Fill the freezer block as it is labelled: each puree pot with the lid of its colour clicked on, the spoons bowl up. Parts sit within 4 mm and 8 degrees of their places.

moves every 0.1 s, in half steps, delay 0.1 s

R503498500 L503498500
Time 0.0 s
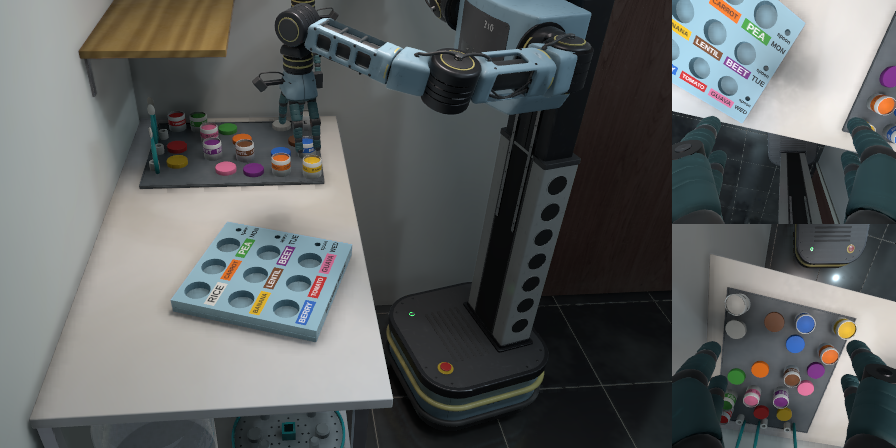C535 R483648644500600500532500405112t519434631i519566631m481566631r481434631e539559684 L485647543500600500468500595112t519566631i519434631m481434631r481566631e555606516

B502502501
B506508503
L502500497 B513517506
B520526508
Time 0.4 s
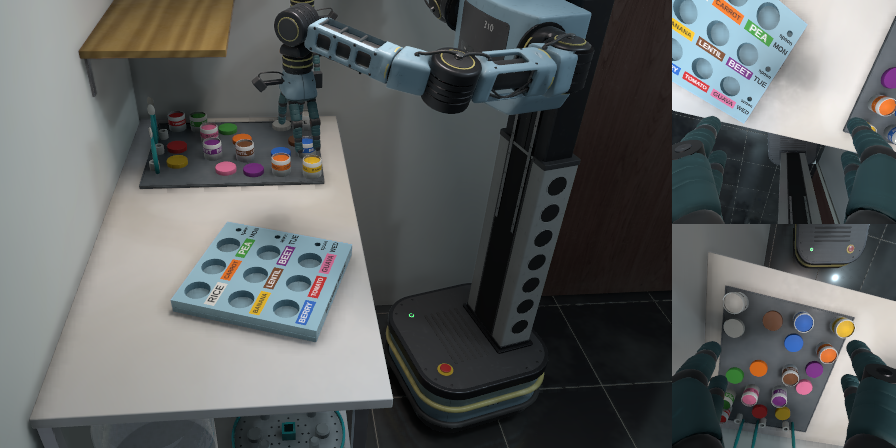C535 R482648641500600499533499405112t519434631i519566631m481566631r481434631e539559683 L485646541500600499467501595112t519566631i519434631m481434631r481566631e555606515

B526533511
B531540514
B535546516
B538550517
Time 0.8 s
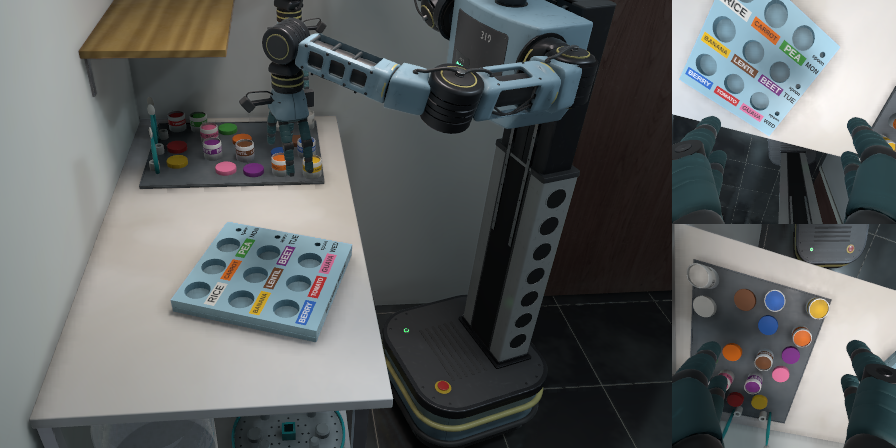C535 R475648618500600500536500407112t519434631i519566631m481566631r481434631e530559664 L481647517500600500464500593112t519566631i519434631m481434631r481566631e553606497

B540552518
B541554519
B541555519
B541554518
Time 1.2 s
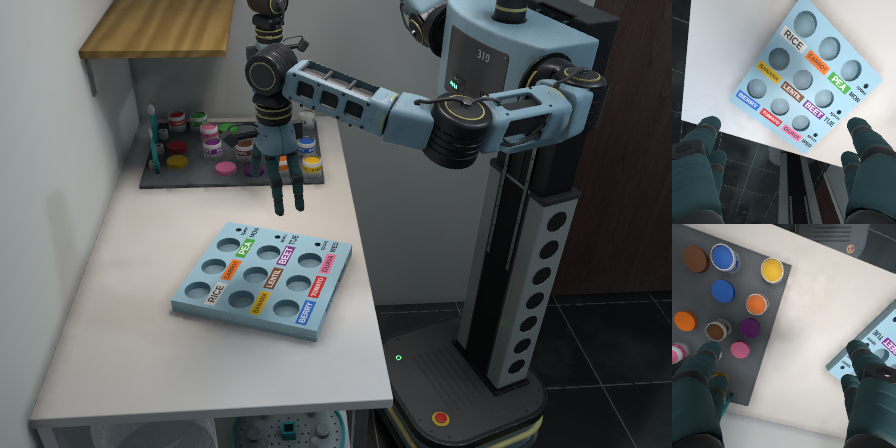C535 R466648583500600500541500409112t519434631i519566631m481566631r481434631e519559633 L477647484500600500459500591112t519566631i519434631m481434631r481566631e550606467

B539551517
B536547516
B532542515
B527535512
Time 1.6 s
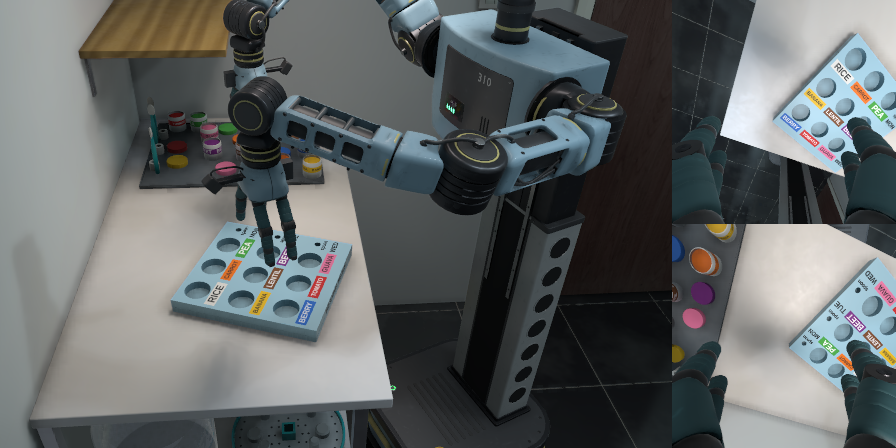C535 R459648550500600500545500411112t519434631i519566631m481566631r481434631e510559602 L475647451500600500455500589112t519566631i519434631m481434631r481566631e549606438

B522528510
B516520507
B509511504
hold
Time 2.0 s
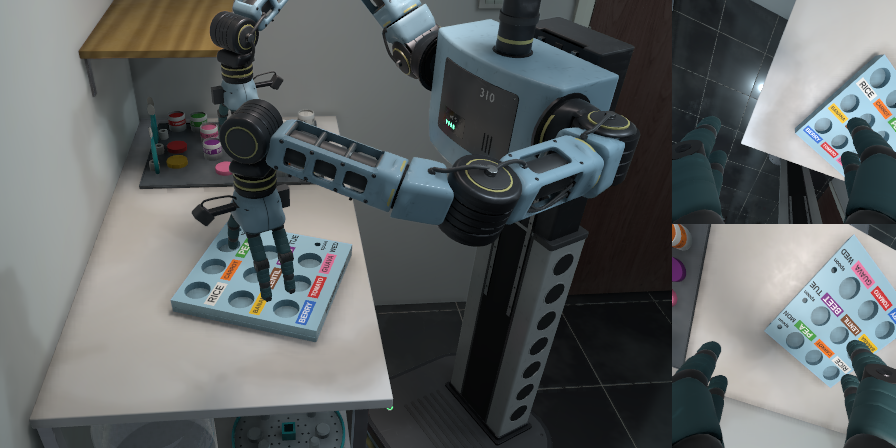C535 R457648532500600500548500412112t519434631i519566631m481566631r481434631e505559584 L475647434500600500452500588112t519566631i519434631m481434631r481566631e549606421

hold
hold
hold
hold
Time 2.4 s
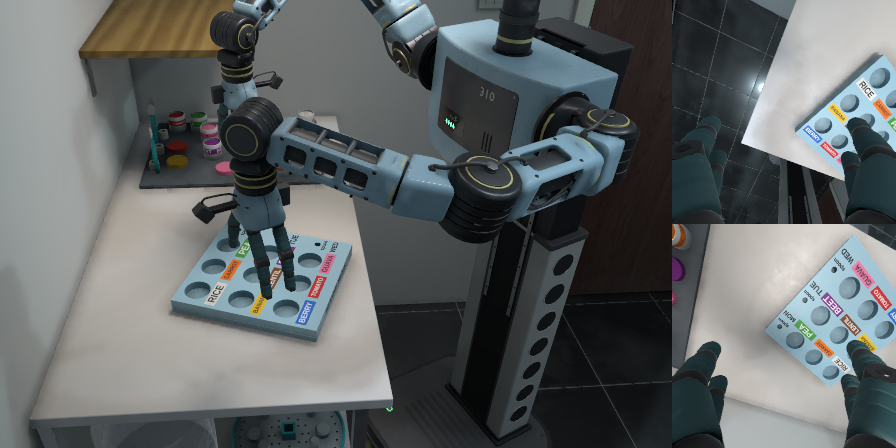C535 R457648534500600500548499412112t519434631i519566631m481566631r481434631e505559583 L475646435500600500452500588112t519566631i519434631m481434631r481566631e549606420

hold
hold
hold
hold
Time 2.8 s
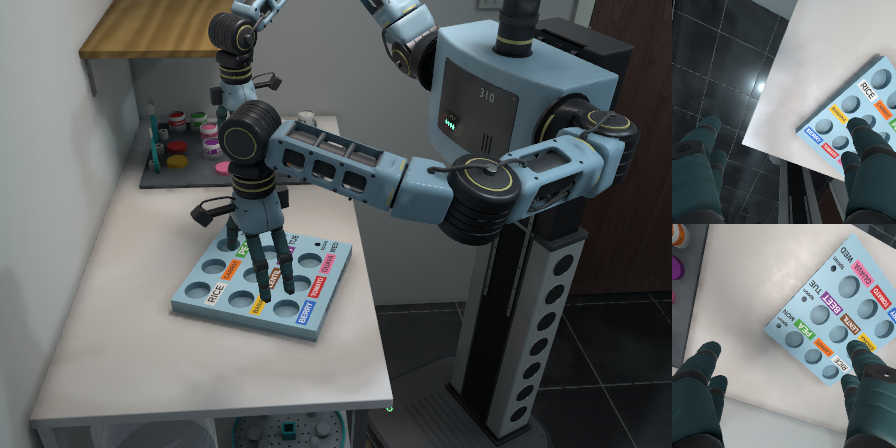C535 R456648533500600500548500412112t519434631i519566631m481566631r481434631e505559583 L475647434500600500452500588112t519566631i519434631m481434631r481566631e549606420

hold
hold
hold
R503504500 L503504500
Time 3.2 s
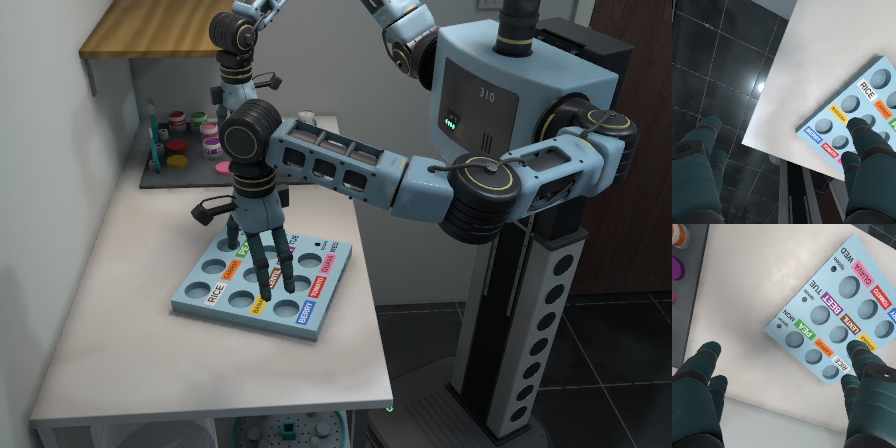C535 R456648533500600500548500412112t519434631i519566631m481566631r481434631e505559583 L475647434500600500452500588112t519566631i519434631m481434631r481566631e549606420

R504516501e497518498 L504516501e498518503
R504532501e497536498 L504532501e498534503
R503548500e497550498 L503548500e498550503
R501560498e494556495 L503560500e499556502
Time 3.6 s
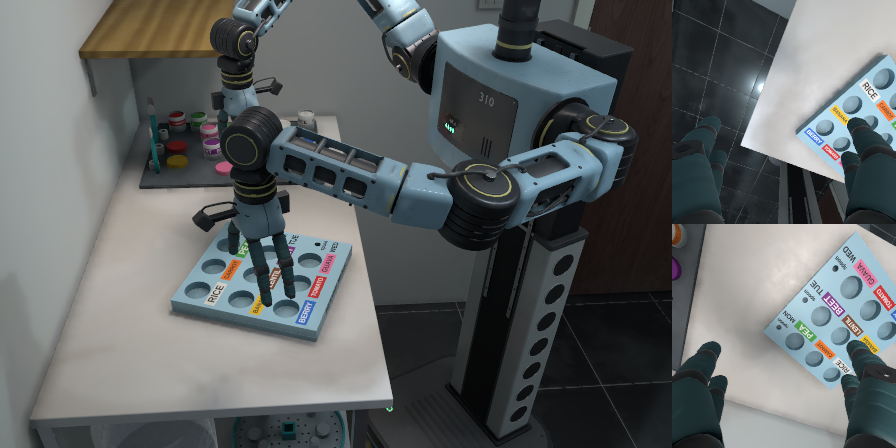C535 R457652533500600500548500412112t519434631i519566631m481566631r481434631e504561583 L475650435500600500452500588112t519566631i519434631m481434631r481566631e549609420

R501558498e494556495 L503560500e499556502
R503558500e495556496 L504558498e499556502
R504552501e497554498 L504554498e498554503
R504550501e497554498 L503552500e498552503
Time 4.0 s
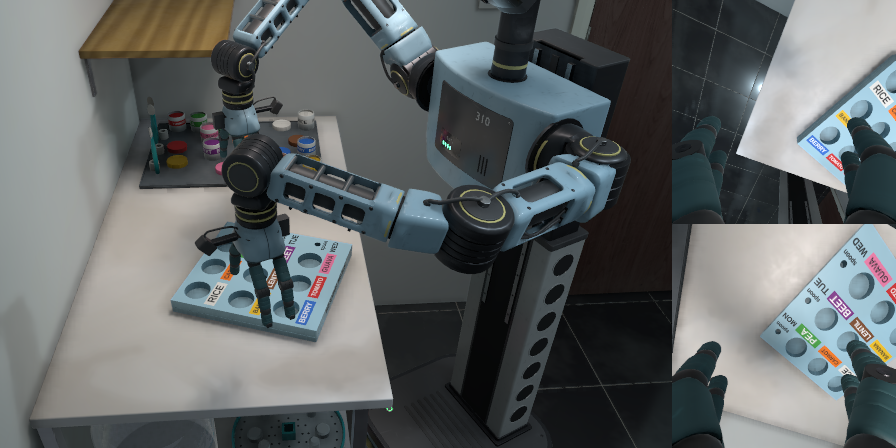C535 R456662533500600500548500412112t519434631i519566631m481566631r481434631e504571582 L475661434500600500452500588112t519566631i519434631m481434631r481566631e549618420

R503548500e497552498 L503550500e498552503
R503548500e498552496 L503548500e498550503
R503548500e498552496 L504548501e498552503
R503548500e498554496 L504550501e498552503
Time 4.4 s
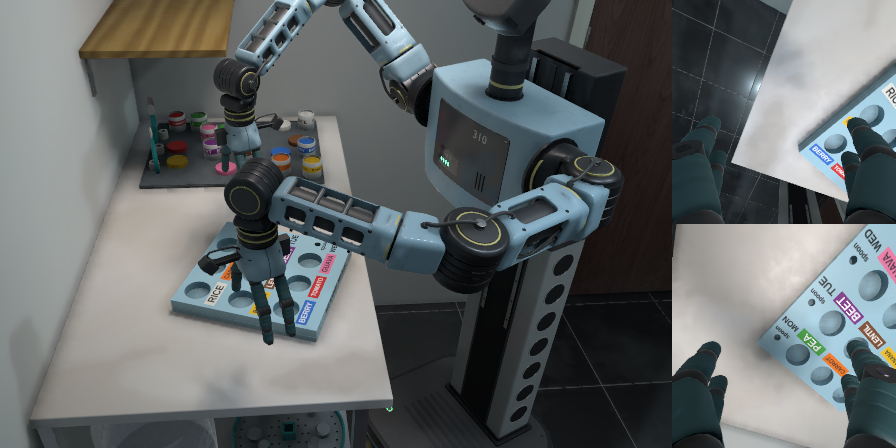C535 R456671533500600500548500412112t519434631i519566631m481566631r481434631e504580582 L475670434500600500452500588112t519566631i519434631m481434631r481566631e549627420

R503550500e497554498 L504550501e498552503
R502546501e498554499 L503546500e498550503
R502534501e500548500 L503534500e496542505
hold
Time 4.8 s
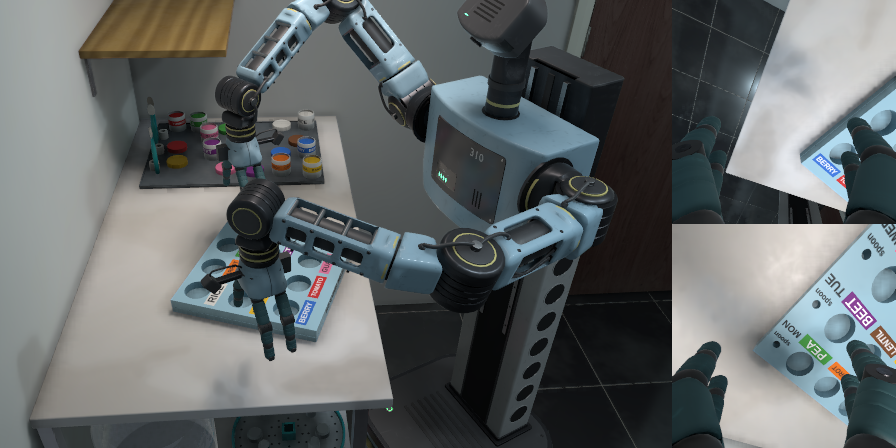C535 R456679533500600500548500412112t519434631i519566631m481566631r481434631e504588582 L475678434500600500452500588112t519566631i519434631m481434631r481566631e549636420

hold
hold
hold
R503502500
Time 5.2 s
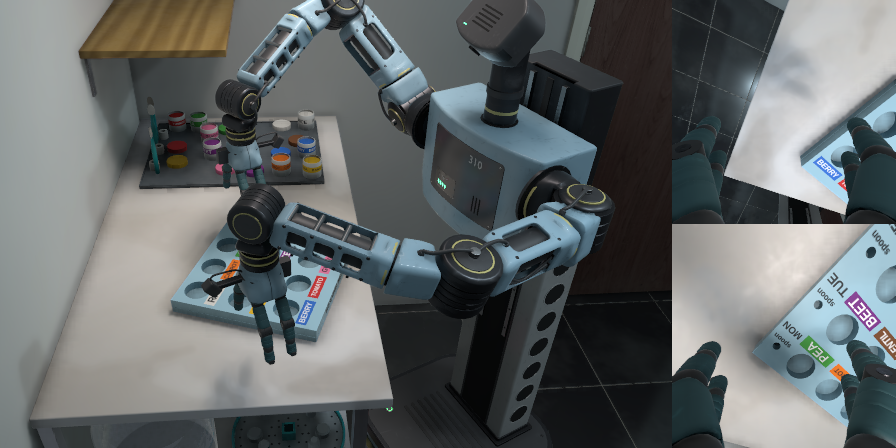C535 R456681533500600500548500412112t519434631i519566631m481566631r481434631e505592583 L475679435500600500452500588112t519566631i519434631m481434631r481566631e549639420

hold
R503500500
R503500505t500512500i500488500m500488500r500512500 L505500497
R505500519500502500500e496514525 L509500492
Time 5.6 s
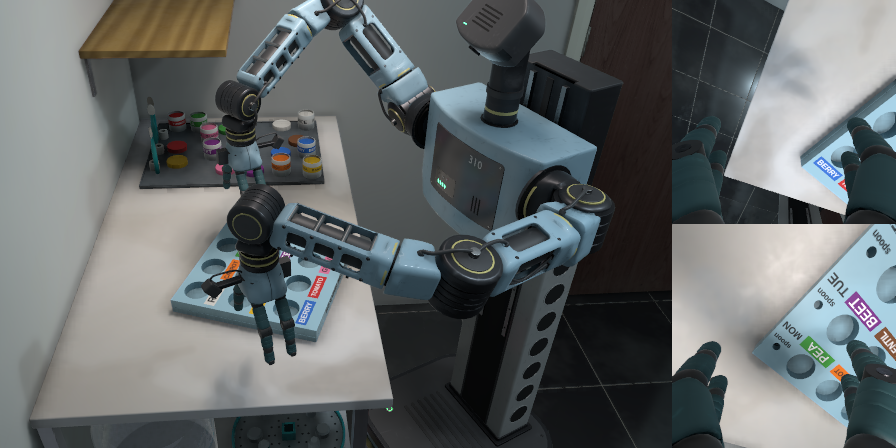C535 R456681533500600500548500412112t519435631i519565631m481565631r481435631e505592583 L475680435500600500452500588112t519566631i519434631m481434631r481566631e549639420

R505502545500504500500t500511500i500489500m500489500r500511500e498530557 L514500488
R506504576500506500500t500510499i500490499m500490499r500510499e504550595 L517500485
R508508603500510500500t500511500i500490500m500490500r500510500e518556610 L520498485
R509510621502512501500t500511500i500489500m500489500r500511500e535552608 L521498483
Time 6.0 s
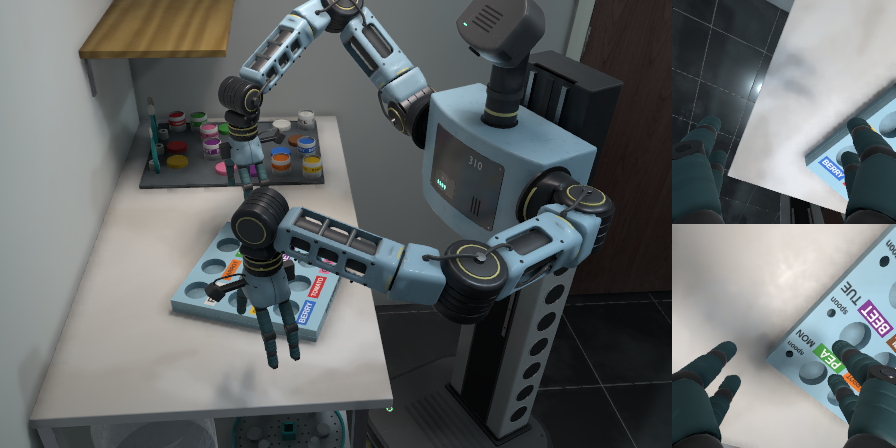C535 R457681542500600499546499411084t519451631i519550631m481550631r481450631e505596592 L477680432500600500452500588112t519566631i519434631m481434631r481566631e551640418

R511510628502512501500t500511500i500489500m500489500r500511500e548540594 L522498482
R514510631503512500500t500504500i500490500m500490500r500510500 L523500477
R516510629503512500500t500504500i500496500m500496500r500504500 L525500474
R514510631503512500500t500501500 L528500471
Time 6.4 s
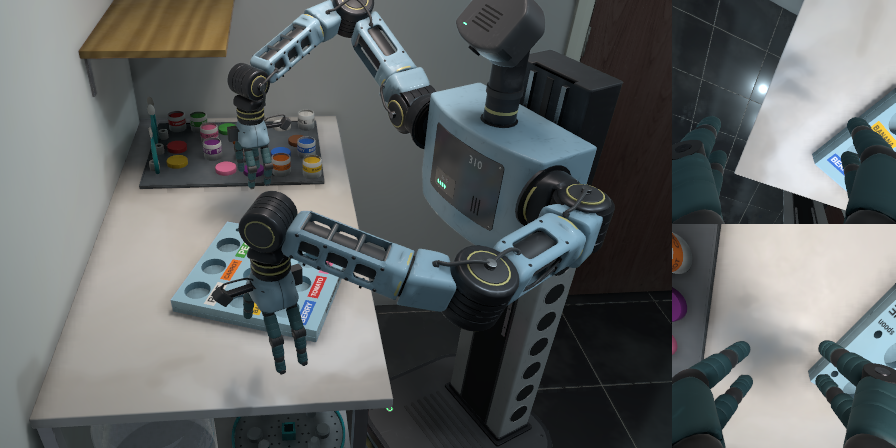C535 R458683563500600499539499408061t519461631i519539631m481539631r481461631e513604610 L480679429500600500452500588112t519566631i519434631m481434631r481566631e554640414

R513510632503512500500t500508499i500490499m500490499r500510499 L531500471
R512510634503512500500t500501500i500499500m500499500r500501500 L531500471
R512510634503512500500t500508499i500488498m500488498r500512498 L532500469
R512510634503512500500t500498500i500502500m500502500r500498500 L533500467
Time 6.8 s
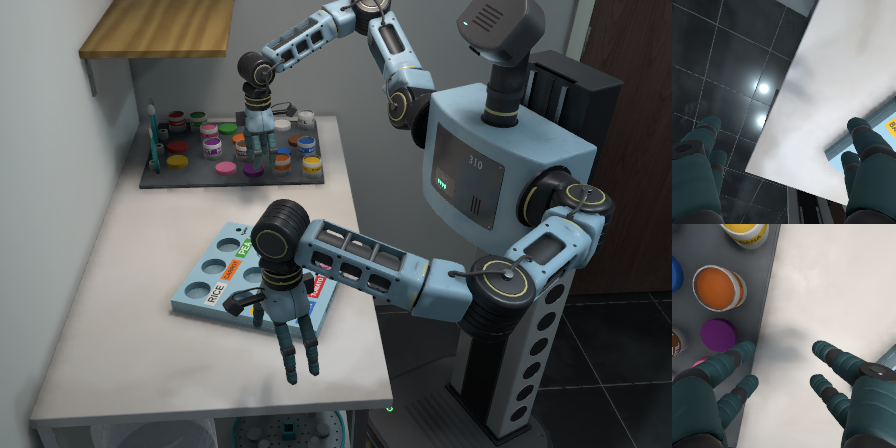C535 R460685585500600499533499406052t519466631i519534631m481534631r481466631e524605618 L485680424500600500452500588112t519566631i519434631m481434631r481566631e558641410

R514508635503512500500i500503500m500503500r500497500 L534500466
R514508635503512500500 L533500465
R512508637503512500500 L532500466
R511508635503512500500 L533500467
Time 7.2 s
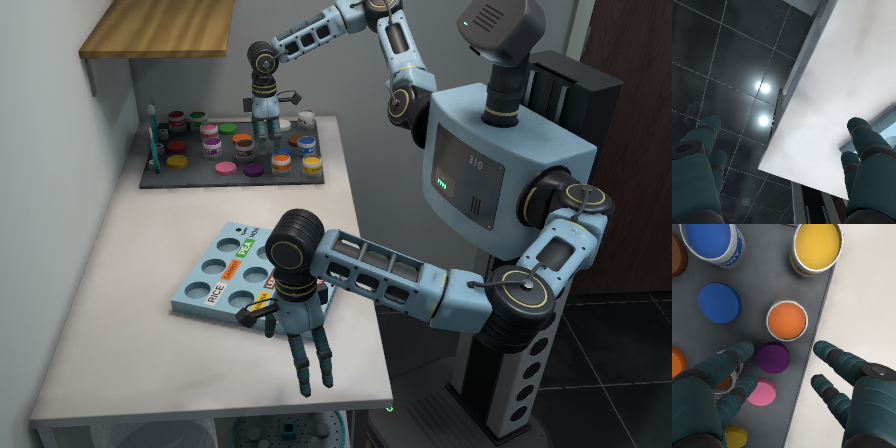C535 R461687608500600499527499404054t519465631i519535631m481535631r481465631e532605620 L490680419500600500452500588112t519566631i519434631m481434631r481566631e563641406

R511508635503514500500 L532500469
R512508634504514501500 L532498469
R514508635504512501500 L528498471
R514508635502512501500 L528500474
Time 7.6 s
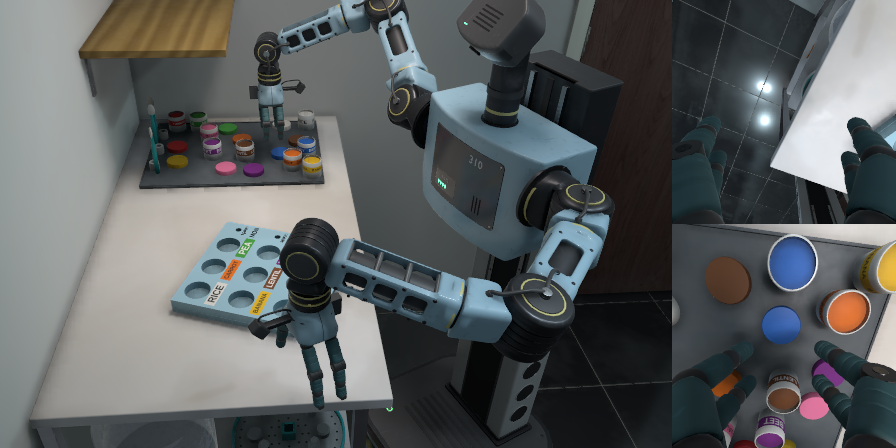C535 R463689631500600499519499402055t519464631i519536631m481536631r481464631e534607622 L495680413500600500452500588112t519566631i519434631m481434631r481566631e569642402

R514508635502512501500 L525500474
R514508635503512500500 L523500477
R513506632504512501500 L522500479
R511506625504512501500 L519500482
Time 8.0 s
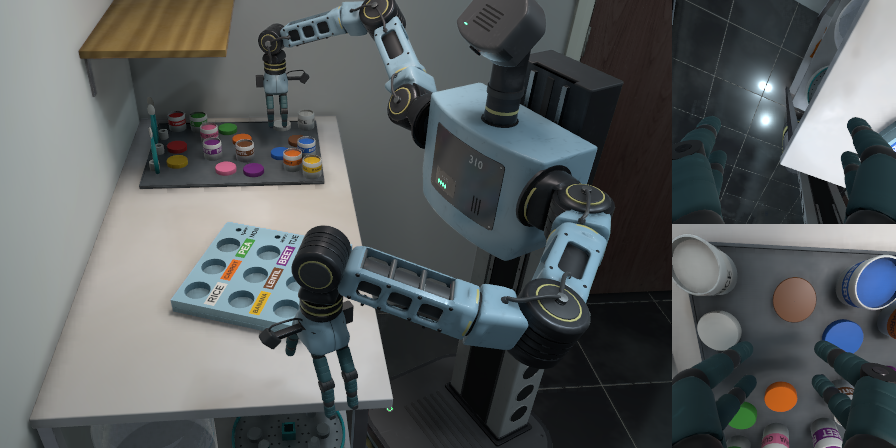C535 R464691653501600499513499401055t519464631i519536631m481536631r481464631e532613625 L499680409500600500452500588112t519566631i519434631m481434631r481566631e573642400

R510504607503510502500 L519500482
R508502580503508500500 L518498484
R508500552 L515498487
R505498527
